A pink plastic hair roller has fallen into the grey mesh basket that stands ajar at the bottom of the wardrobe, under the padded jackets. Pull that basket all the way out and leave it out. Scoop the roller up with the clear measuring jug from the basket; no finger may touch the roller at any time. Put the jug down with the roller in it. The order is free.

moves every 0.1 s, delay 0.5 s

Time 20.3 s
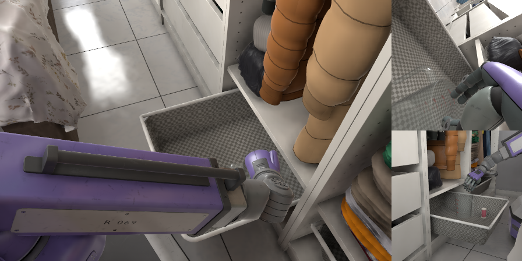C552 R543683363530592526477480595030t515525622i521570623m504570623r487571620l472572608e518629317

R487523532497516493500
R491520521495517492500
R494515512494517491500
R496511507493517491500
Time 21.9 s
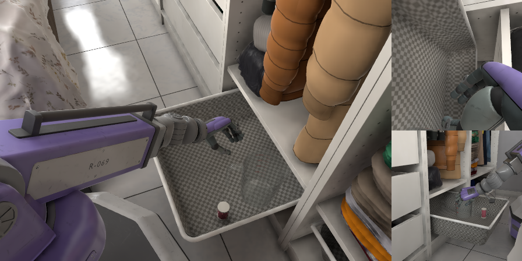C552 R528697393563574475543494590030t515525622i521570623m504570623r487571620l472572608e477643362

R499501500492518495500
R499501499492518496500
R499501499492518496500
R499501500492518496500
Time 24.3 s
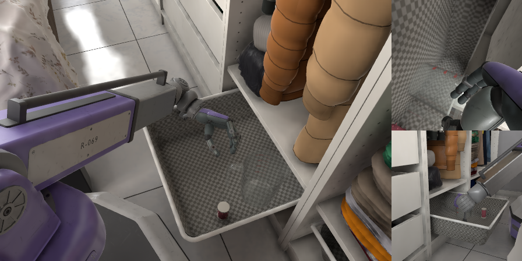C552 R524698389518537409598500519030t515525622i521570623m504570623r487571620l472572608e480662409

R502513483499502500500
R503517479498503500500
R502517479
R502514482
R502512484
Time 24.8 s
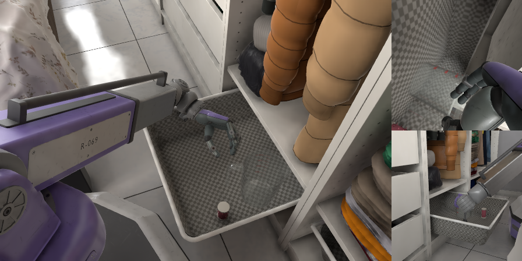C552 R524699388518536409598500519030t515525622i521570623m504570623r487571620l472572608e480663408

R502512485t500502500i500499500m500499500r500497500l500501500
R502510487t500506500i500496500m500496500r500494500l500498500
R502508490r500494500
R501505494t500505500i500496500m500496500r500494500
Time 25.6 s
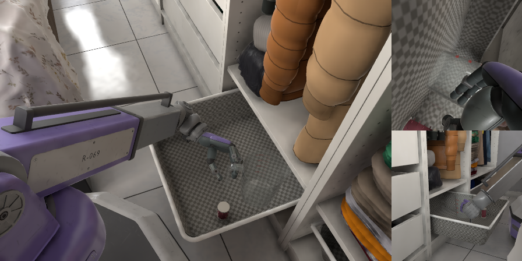C552 R525710374515534407599500516024t515528622i521568623m504567623r487567620l473571608e482673398

Rt499504500m500495500r500494500l500496500
Rt499500500i500503501m500495500r500495500l500494500
Rm500495500r500499499l500493500
Rt500506497i500501500m500499499r501501499l500493500
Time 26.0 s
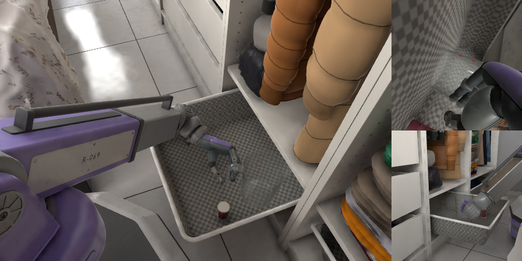C552 R526711373515534407599500516013t516534622i521563623m504562623r487559620l472568608e482674397

Rt502518493i500494498m500498498
Rt503526488i499488497m500496497r500499499
Rt503526487i499488496m500492496r500495498l501498500
Rt502523488l501497499
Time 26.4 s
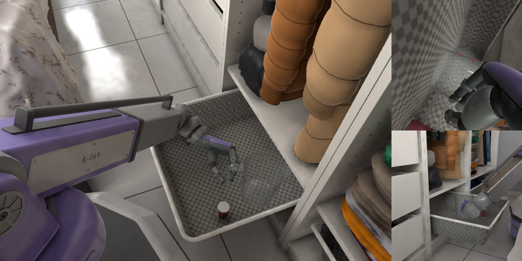C552 R526711373515534407599500516009t515535623i521562623m504557623r487554620l472563608e482674397

R498496501500500499500t502523489m501491496r501495498
R495491504l500499500
R493489506503502497500l500502500
R493492505508504494500
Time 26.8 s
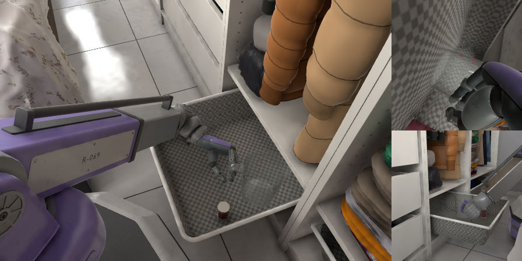C552 R525711373515534407599501516004t516540621i521560622m504558623r487556619l472558608e482674397

R495496504512506492500i500489497l500499500
R497498504514508490500
R500497505515508489500
R503496505516508489500
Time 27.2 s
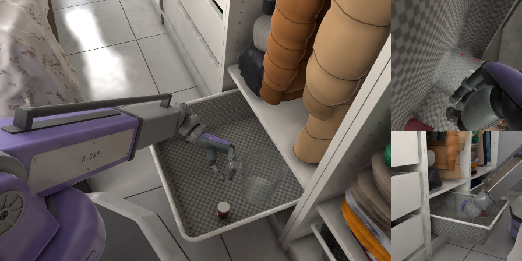C552 R524709374515535407599500516004t516540621i520560622m504557623r487555619l472557607e482673397

R505495505516507489500
R506495506516507488500
R507494507515507488500
R508493507515507489500
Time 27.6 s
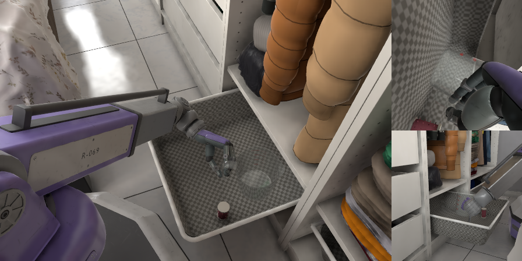C552 R522708376512548413599487506004t516540621i521560622m504557623r487555619l472558608e480669398

R509493507515507489500
R509493508516507489500
R509493508516507488500t501522489l501498500
R510492508516507488500
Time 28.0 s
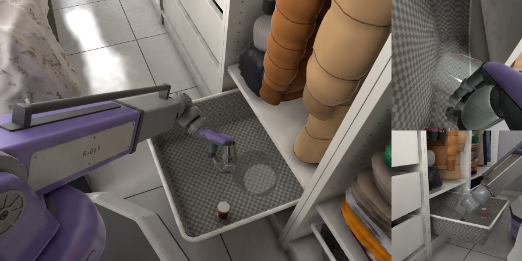C552 R524707379512564424596472492004t516540621i521560622m504557623r487555619l472557608e482665399

R510492507515507489500
R510492507515507489500
R510492507515507489500
R509492507515507489500
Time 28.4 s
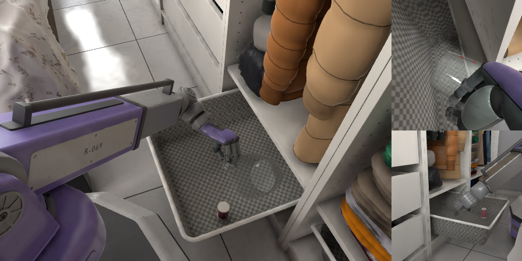C552 R528705383516577438589462476004t516540621i521560622m504557623r488555619l472557608e484661399

R509492506515507489500
R509493506515507489500t500521490i499486496
R509493505515508489500
R508493504515508489500
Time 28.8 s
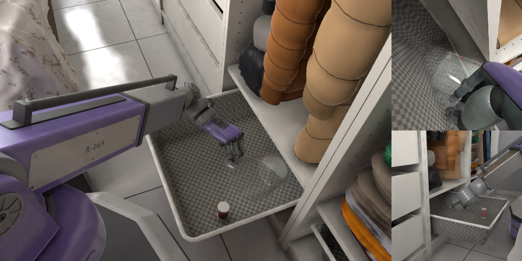C552 R532703386523586453580456459004t516540621i521561622m504557623r488554619l473556607e487657400

R507493503515508489500t499521490r500498499l499501500
R506494502515508489500
R505495500515508489500
R505495499515508489500
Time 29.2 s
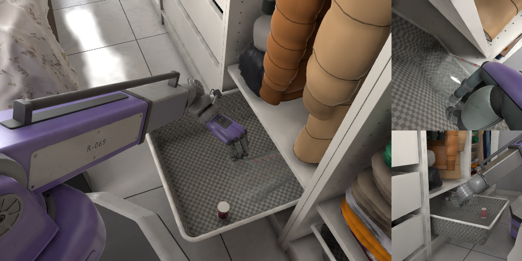C552 R536701389532590469568456442004t517540621i520562623m504557623r488553619l473556607e488654399

R504495498515509490500
R504495497515509490500
R505495496515509490500
R505495495515509489500t498520491r501500500
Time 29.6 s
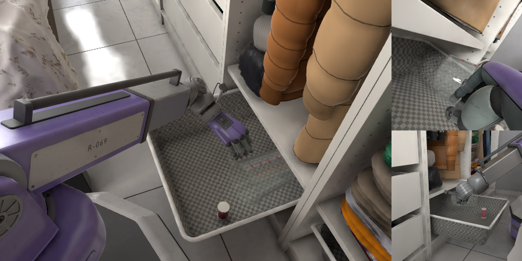C552 R539698391542589484555461426004t516540621i520562623m504557622r487553618l472556607e490652399

R505494494514509490500
R505494493514508490500
R505494494512507491500
R503496495509506493500
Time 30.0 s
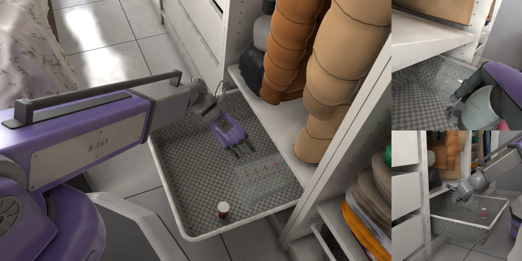C552 R541697391553584497540471413004t516540621i520562623m504556622r487553618l472557607e490651396

R502497497505503496500
hold
hold
hold
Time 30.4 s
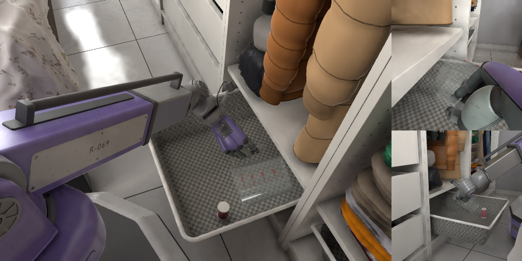C552 R544695389565576507526486405004t516540621i520562623m504556622r488553618l472557607e491650393

R497500499500500498500
R494501497500500496500t497519491i500484495
R489504495500500493500
R486506492500500490500
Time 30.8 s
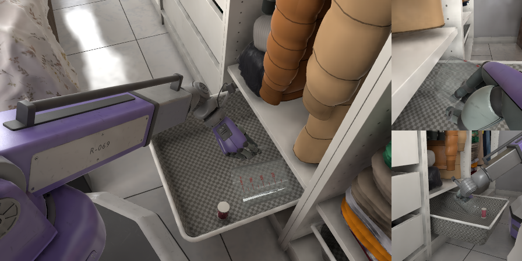C552 R545694388569572509522491403004t516540621i520562623m504556622r488553618l472557607e491649391

R483507491500500488500
R482507491500500488500
R482505491500500490500
R482502492500500492500
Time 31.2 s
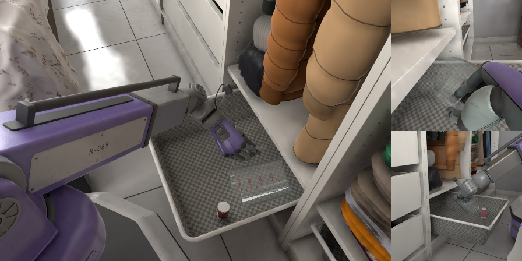C552 R543694387571570509522490403004t516540621i520562623m504556622r488553618l472557607e489650391

R481501492500500494500
R480501495500500495500t496519491i501484495
R477500498
R474499503500500499500
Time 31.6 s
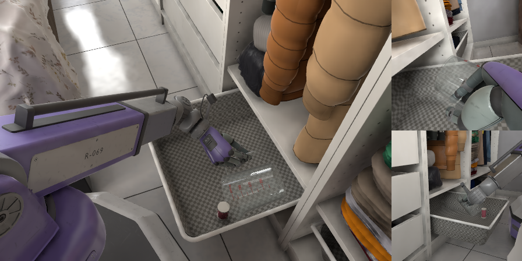C552 R537697384581558510520488403004t516540621i520562622m504556622r488553618l472557607e481658388

R472499506
R473500507i499486496r500499500
R472499507500500500500
R473499507501500500500
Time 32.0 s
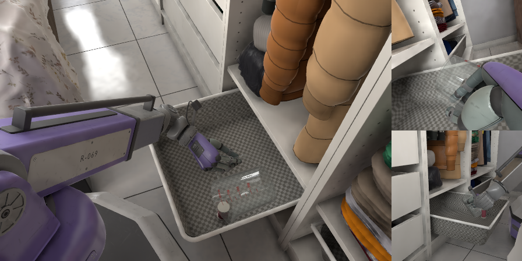C552 R530697381586551510519486403004t516540621i521562622m504556622r488553618l472557607e473662385

R475499508
R479499511501499501500
R483499514
R488498516500499501500
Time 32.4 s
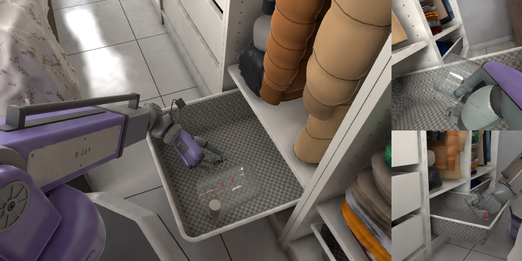C552 R519697384586550510519487403004t516540621i522561623m504556622r488553619l472557607e464662386

R494499514500497504500
R500499510499495508500
R504500507498492512500
R506500505497491515500
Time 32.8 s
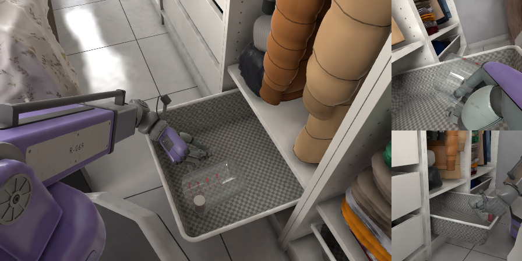C552 R509697387586550512520489403004t516540621i522561623m504556622r488553619l472557607e455662389

R504501505496490516500
R502502507495490516500t496519491i499485495r500498499
R500503508495491515500
R500502507496492513500
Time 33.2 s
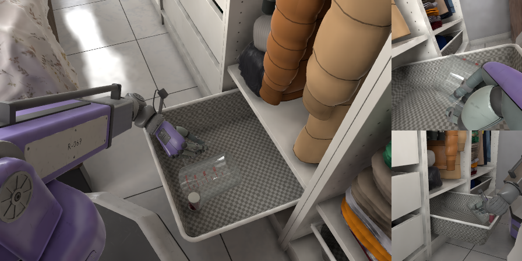C552 R507697393581556516526490404004t516540621i522561623m504556622r488553619l472557607e453659392

R500501505497494509500
R500500503498496506500
hold
hold
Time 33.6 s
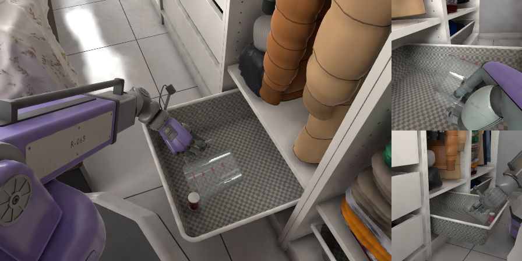C552 R508699395565573522540492409004t516540622i522561622m504556622r488553619l472557607e456652389

R500500500
hold
hold
R500500497501501500500
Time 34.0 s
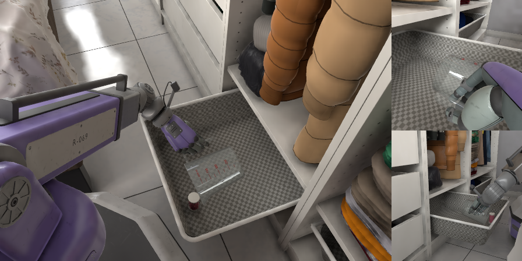C552 R507700398553581523547494412004t516540622i522561622m504556622r488553618l472557607e459648389

R500501495502503500500
R498502492503505501500
R494502491503507502500
R489502491502508503500
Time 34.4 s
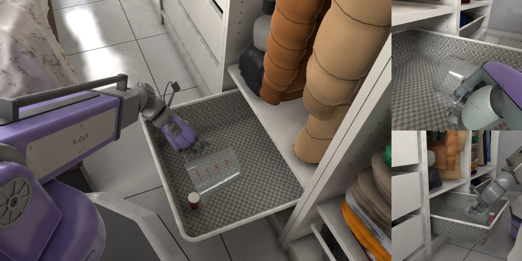C552 R507700398553581523547494412004t516540622i522561622m504556622r488553618l472557607e459648389

R487502493501508503500
R491501491500506503500
R497501487
R502500484t498521491i499489497r500496498l501498500
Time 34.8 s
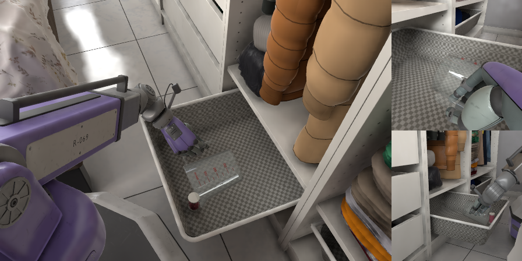C552 R507701395554581524543498410004t516539622i522561622m504556622r488553619l472557607e459648388

R505500484499501500500
R506501486497502499500
R506504487495502499500
R506505487493503498500
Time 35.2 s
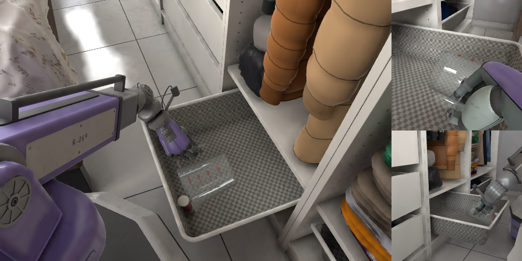C552 R503702392553583520535501406004t514538622i522559622m504556622r488555619l472558608e458647388

R506505486492503497500
R506505487492502497500
R506505488492502497500
R505504490494502498500
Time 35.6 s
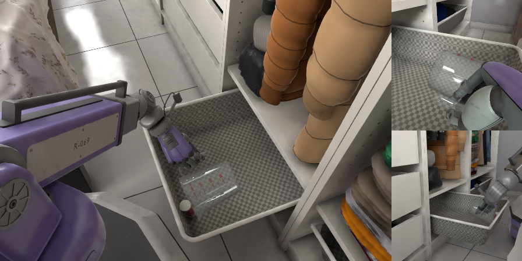C552 R505702386554582518534498406004t514538622i522558622m504556622r487555619l472558608e459648383

R504503493495501498500
R502501496t500521491i499488496l499500500
hold
hold
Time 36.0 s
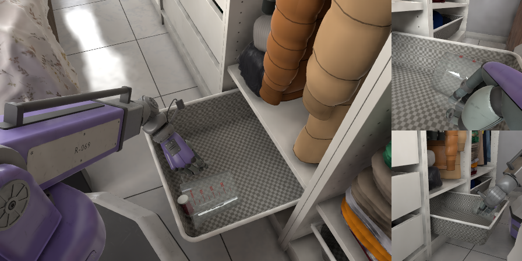C552 R507705380557582509532488406004t514538622i522559622m504556622r487554618l473556607e461652383

hold
R497499499500501501500
R493498498501500502500
R490496496502500503500
